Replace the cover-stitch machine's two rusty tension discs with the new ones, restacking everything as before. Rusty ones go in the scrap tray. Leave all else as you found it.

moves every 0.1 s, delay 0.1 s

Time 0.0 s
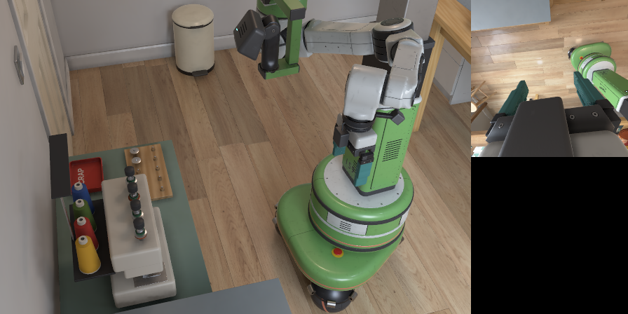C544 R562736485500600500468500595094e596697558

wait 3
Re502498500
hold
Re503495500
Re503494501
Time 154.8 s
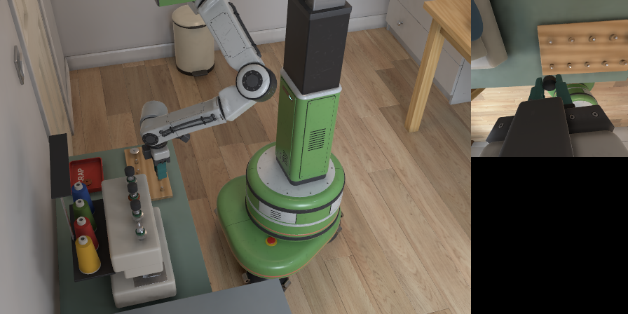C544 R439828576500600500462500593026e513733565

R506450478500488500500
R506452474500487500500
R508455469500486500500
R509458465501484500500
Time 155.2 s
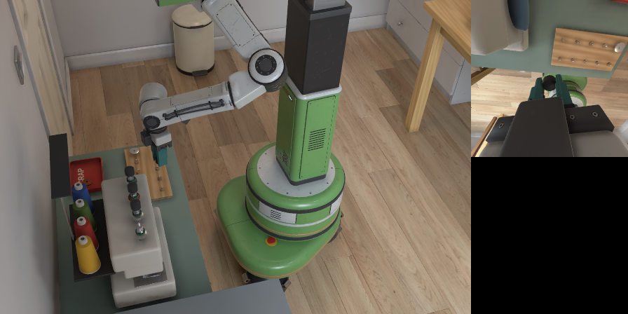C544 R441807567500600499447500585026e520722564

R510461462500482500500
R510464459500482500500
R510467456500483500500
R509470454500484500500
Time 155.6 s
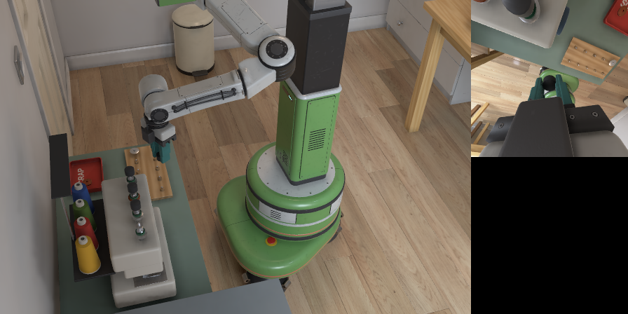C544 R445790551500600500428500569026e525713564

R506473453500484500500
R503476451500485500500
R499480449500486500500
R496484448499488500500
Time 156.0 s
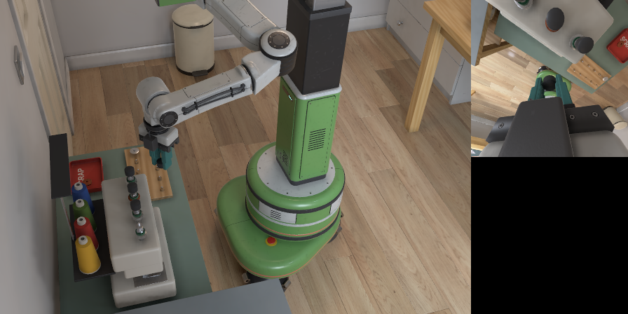C544 R448778531500600501413500550026e524707561

R493488448499489499500e476489479
R490491447499489499500
R486494448499489500500
R485498452499490500500
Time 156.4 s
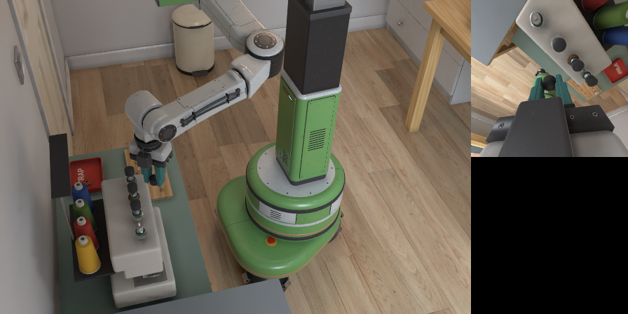C544 R445772508500600500406500534026e514704552

R486500461499491500500
R489500470499493500500
R493501480499494500500
R495503486500494500500
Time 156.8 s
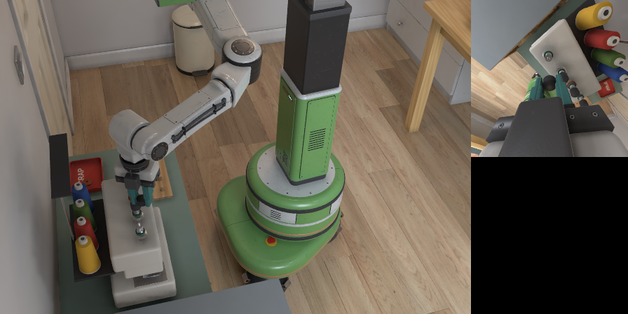C544 R439772491500600500402500521026e500704545

R496511489500495500500
R497517490500496500500e489506498
R499518494499496500500e493506499
R499514498499497500500
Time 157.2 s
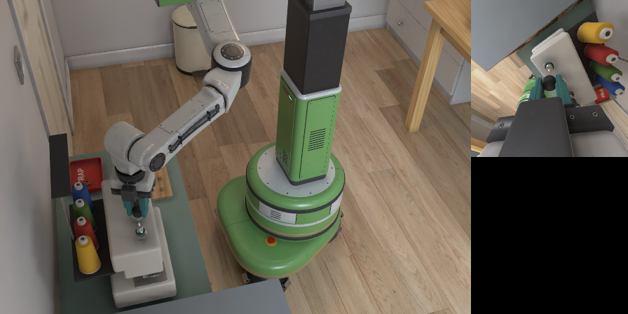C544 R437776486500600501401500514026e495706544

R500508500500498500500
hold
hold
hold
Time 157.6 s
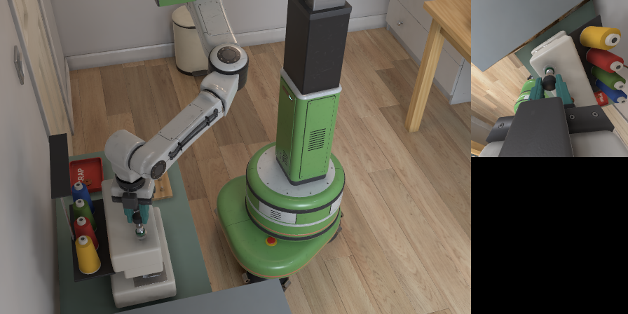C544 R437780485500600500401500511026e493708544

hold
R500502501
R499505501
R499507501
R500507500
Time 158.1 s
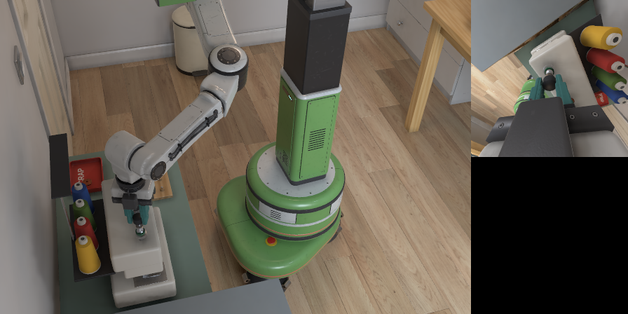C544 R437781485500600500401500511026e493708544

R501507500
R500507500
R500505500
hold
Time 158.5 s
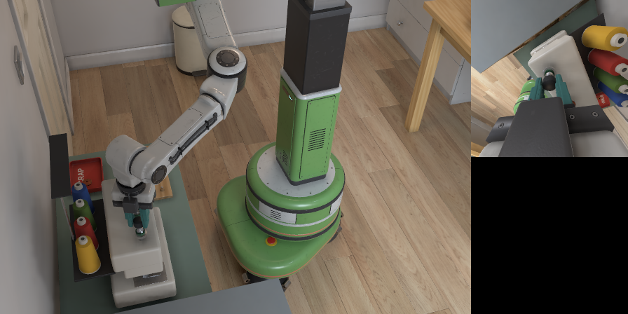C544 R437784485500600500401500511026e493710544

hold
R500501500500513500500
R500501500500528500500
R500501500500540500500e501497500
R500501500500547500500
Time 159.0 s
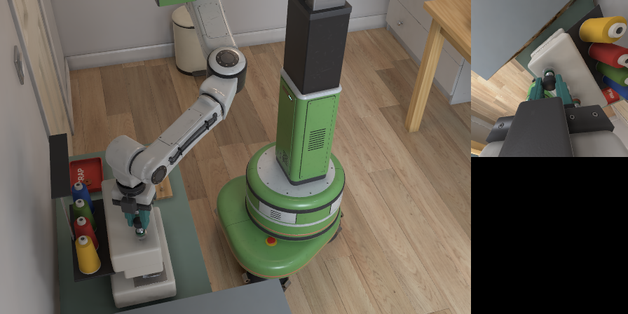C544 R437784485500600500404500529026e492710544

R500501500500551500500
R500501500500551500500e500496499
R500501500500551500500
R500501500500551500500
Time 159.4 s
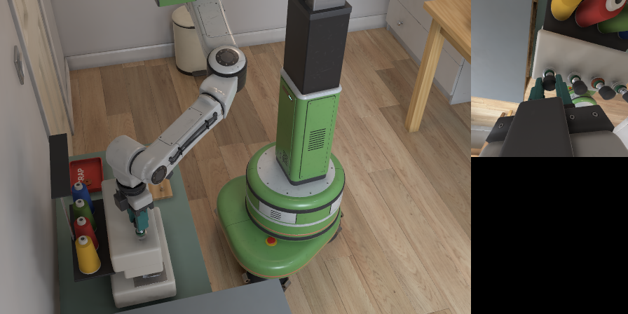C544 R437784485500600500446500584026e493709544

R500501500500552500500
R500502500500552500500e499498499
R500502500500551500500
R500502500500551500500
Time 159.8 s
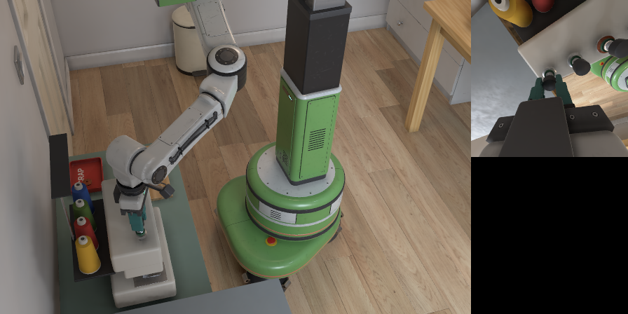C544 R437784485500600500518500598026e493708543

R500502500500551500500e499499499
R500502501500551500500
R500502501500552500500
R500502501500552500500e498499498
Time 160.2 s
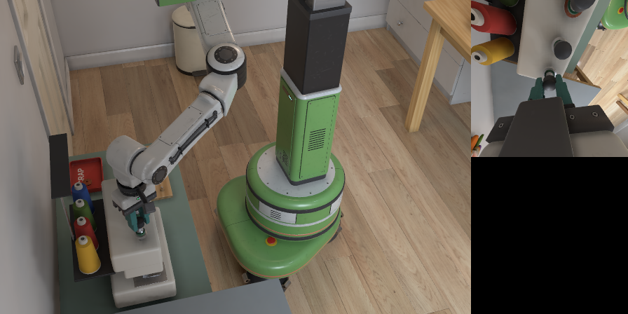C544 R437784485500600500580500561026e493707543

R500502501500551500500
R500502501500550499500
R500502501500544499500
R500502501500535500500e499499499
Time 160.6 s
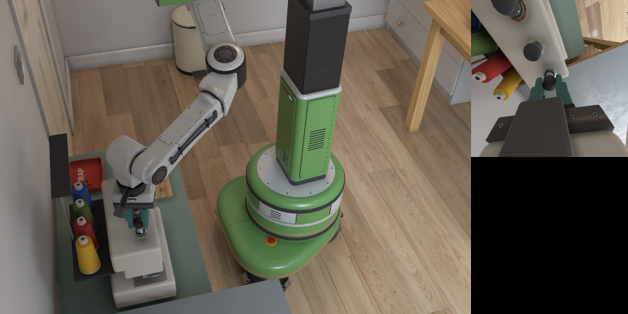C544 R437784485500600500600500491026e492707543

R500502501500521500500
hold
R500502501500502499500
hold
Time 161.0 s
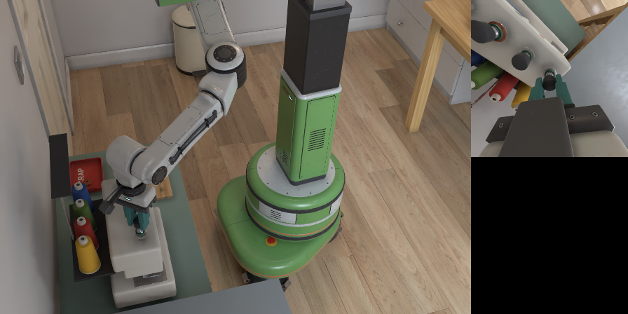C544 R437784485500600500591500459026e492706543

R500502501500500500510
R500502501500500500508
hold
hold
R500500500
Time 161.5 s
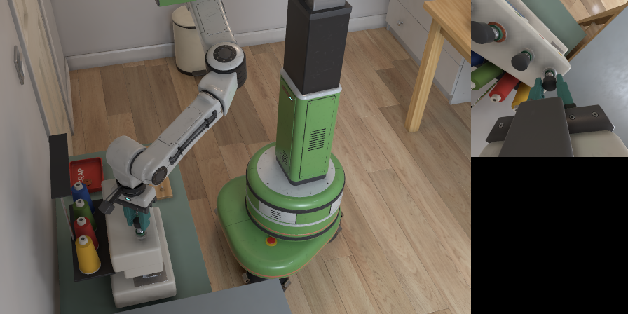C544 R437785485500600500591500459033e492706543

hold
hold
R500499500
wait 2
R500499500500486500500
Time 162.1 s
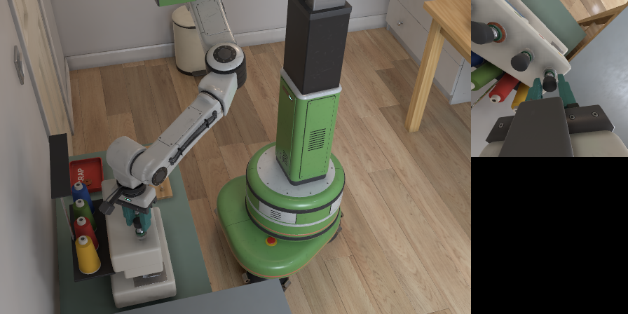C544 R437785485500600500591500459034e492706543

R500499500500470500500
R500500501500457500500e499500499
R500500501500449500500
R500500500500446500500
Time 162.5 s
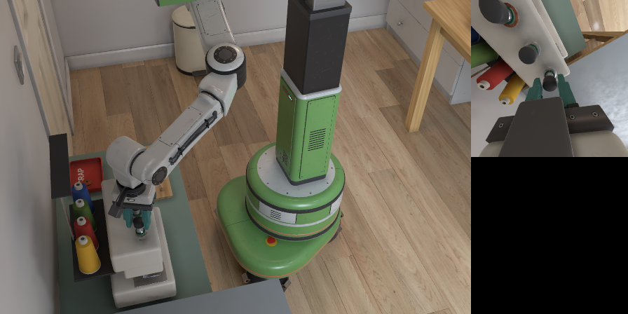C544 R437785485500600500600500495034e492707543

R500500500500445500500e500500500
R500500500500445500500
R500499500500445500500
R501500500500445500500e500501500
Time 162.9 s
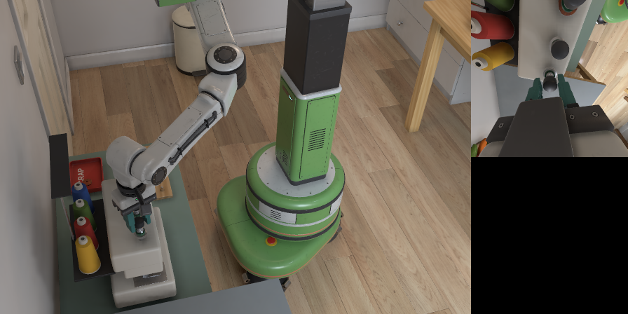C544 R437785485500600500573500569034e492707543

R500500500500445500500
R500499500500445500500
R500499501500445500500e500503501
R500500501500445500500
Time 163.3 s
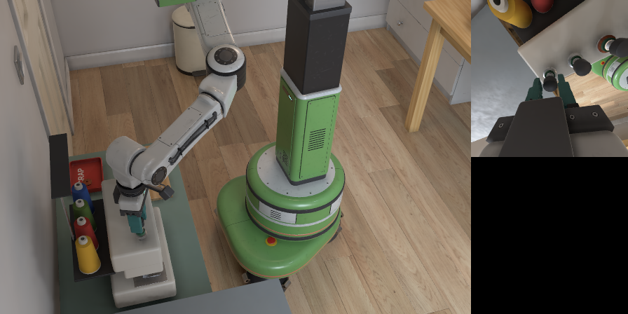C544 R437785485500600500501500600034e492708543

R500500500500445500500e499502500
R500500500500444500500
R500499500500445500500e500500500
R500499500500445500500
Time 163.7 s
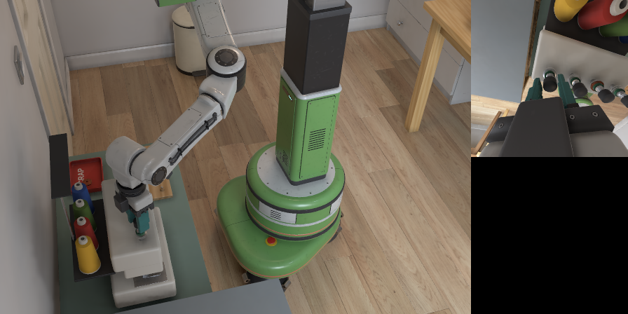C544 R437785485500600500428500569034e492709544

R500499500500445500500
R500500501500445500500e501504502
R500500501500445500500
R500500500500445500500e500501501
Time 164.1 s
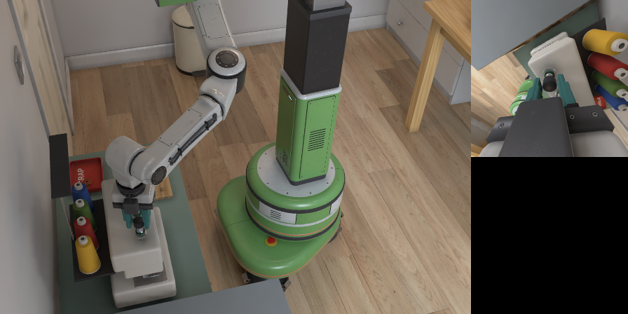C544 R437785485500600500400500496034e492710544

R500500500500445500500
R500499500500445500500
R500499500500445500500e500504501
R500499500499445500500
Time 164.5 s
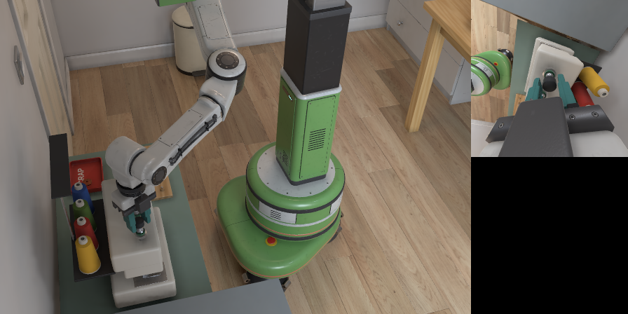C544 R437785485500600500434500425034e492712544

R500499500499445500500e501502501
R500500501500445500500
R501500500500446500500e500502501
R500500500500452500500
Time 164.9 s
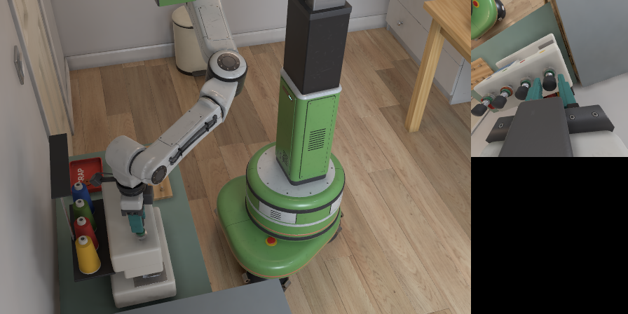C544 R437784485500600500509500400034e492713545

R500499500500462500500
R500500500500478500500
hold
hold
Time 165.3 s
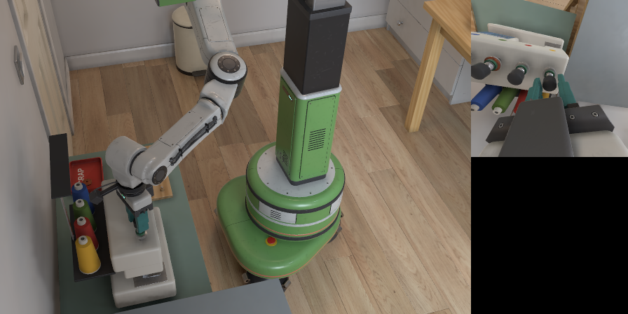C544 R437784485500600500560500420034e492715545

hold
R500499501500500500466
hold
hold
hold
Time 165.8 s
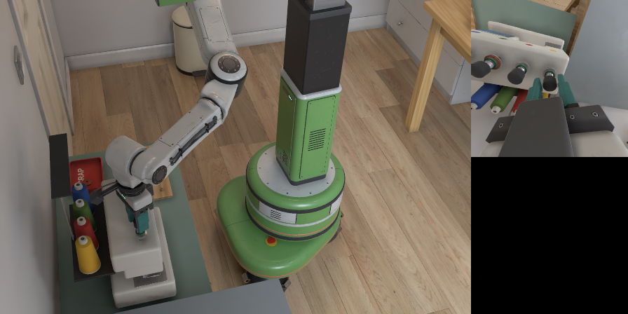C544 R437784485500600500561500421034e492715545

hold
R500500500
hold
hold
R500500500500515500500
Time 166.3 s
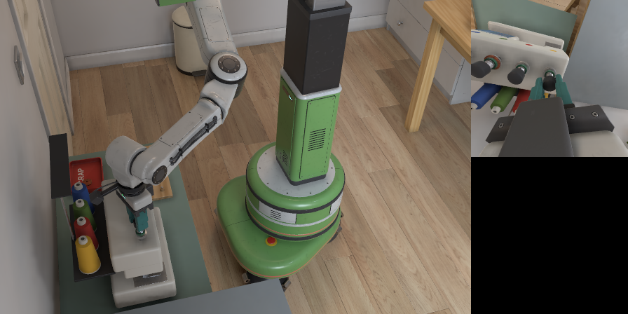C544 R437784485500600500561500421025e492715545

R500500500500531500500e501496499
R500500500500543500500
R500500500500550500500
R500500500500554500500e501495499
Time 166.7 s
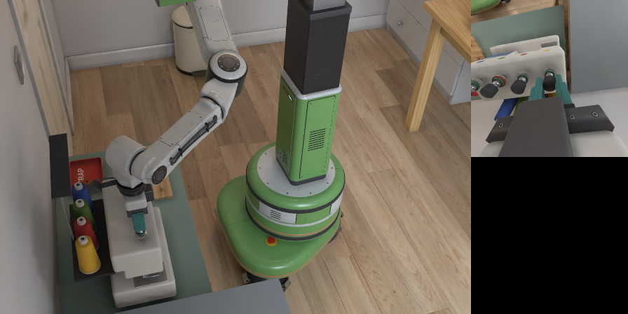C544 R437784485500600500517500401025e492714545

R500500499500555500500
R501500499500555500500
R500500499500555500500e500495499
R500500499500555500500
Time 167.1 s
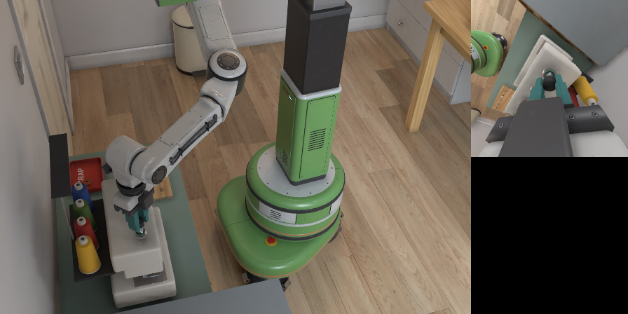C544 R437784485500600500441500419025e492712545

R500500499500555500500
R500500499500555500500e499496498
R500500499500555500500
R500500499500555500500
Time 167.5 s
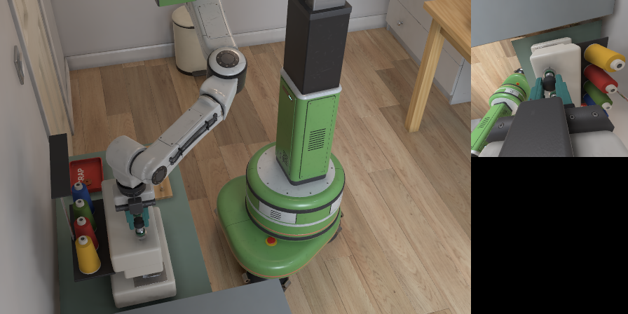C544 R437784485500600500401500487025e492710544

R500500499500555500500e500495499
R500500499500555500500
R500500499500555500500
R500500499500554500500
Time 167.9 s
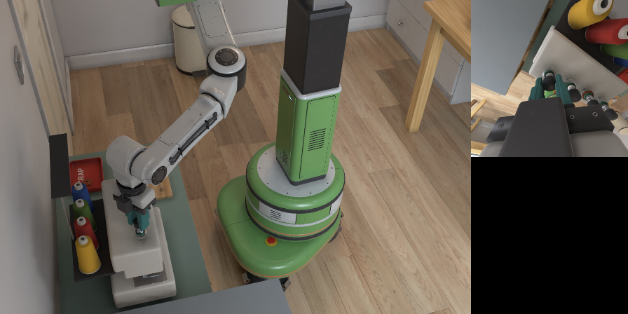C544 R437784485500600500422500563025e492709544

R500500499500554500500e498497498
R499500499500555500500
R499500499500555500500
R499500499500555500500e499496499
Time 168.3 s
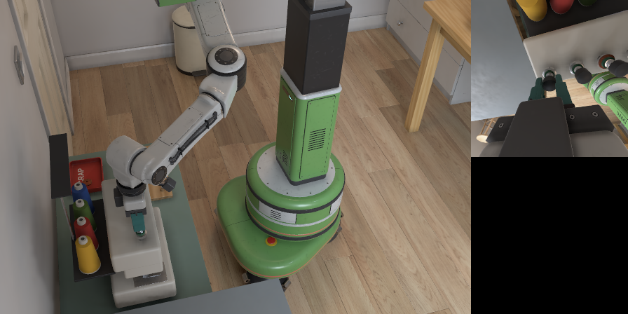C544 R437784485500600500491500600025e492708544

R499500499500555500500
R499500499500555500500
R499501499500555500500e498498499
R499501500500555500500
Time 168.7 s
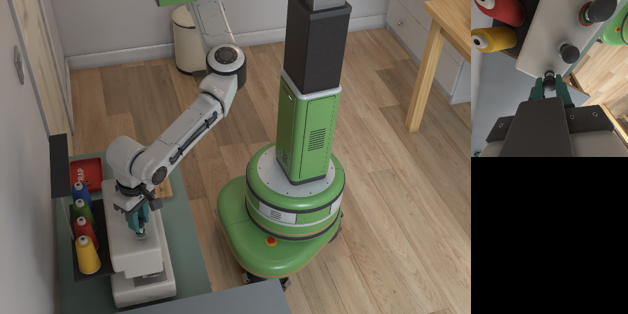C544 R437785485500600500566500575025e492707543

R500501500500555500500
R500501500500555500500e499498499
R500501500500554500500
R500501500500548500500
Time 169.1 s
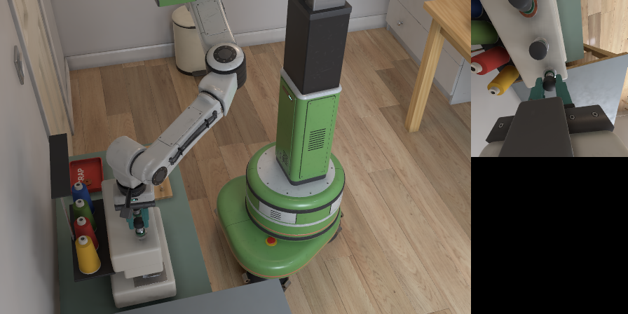C544 R437785485500600500600500505025e492706543

R500501500500538500500
R500501500500522500500
hold
hold
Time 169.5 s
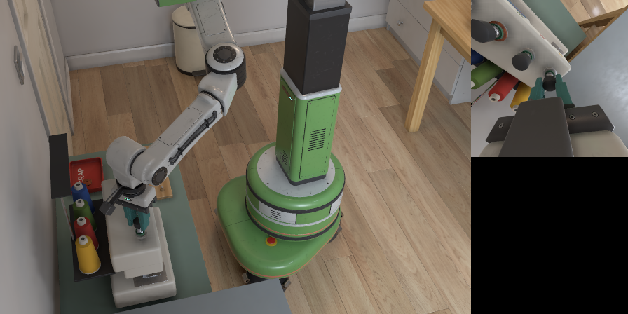C544 R437785485500600500592500460025e492707543

hold
R500501500500500500510
R500501500500500500508
hold
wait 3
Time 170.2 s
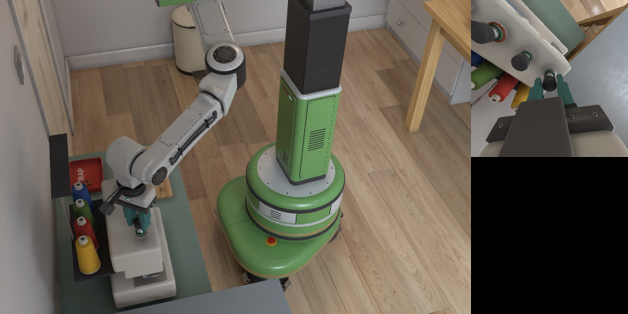C544 R437785485500600500591500459033e492707543

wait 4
R499499501
hold
hold
hold
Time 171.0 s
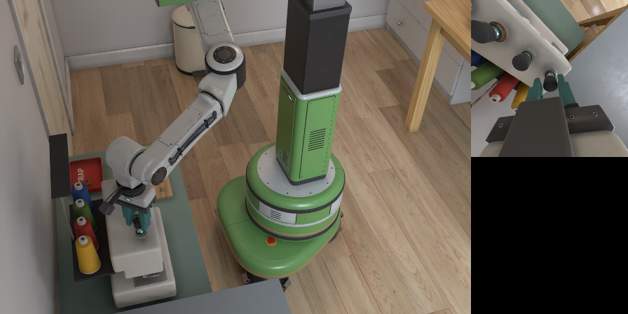C544 R437785485500600500592500460033e492707543

R500499500500485500500e499498499
R500499500500469500500
R501500500499457500500
R501500500500450500500e501500500
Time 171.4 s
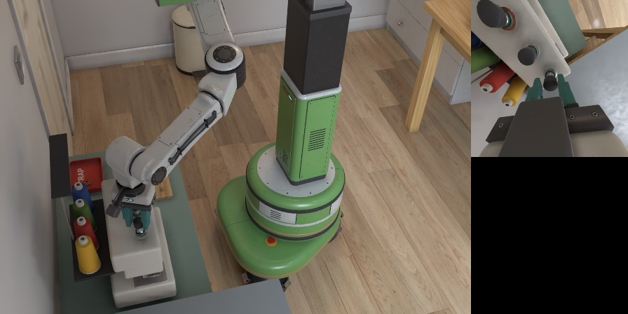C544 R437785485500600500599500488033e492706543

R500500500500446500500
R500499500500445499500
R500500501500445500500e500501500
R500500500500445500500
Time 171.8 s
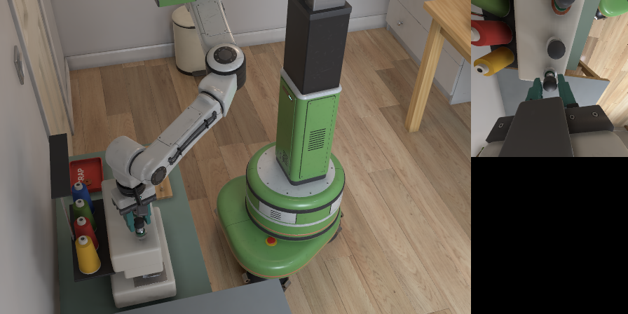C544 R437785485500600500578500562033e492707543

R500500500500445500500
R500500500500445500500e499502500
R500499500500445500500
R501499500500445500500
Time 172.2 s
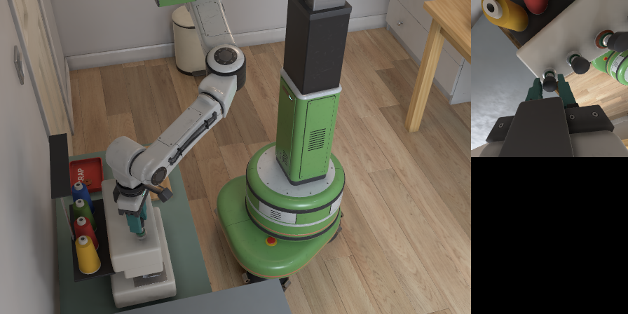C544 R437785485500600500509500600033e492708543

R500500501500445500500e501502501
R500500500500445500500
R500499500500445500500
R500500500500445500500e499502500
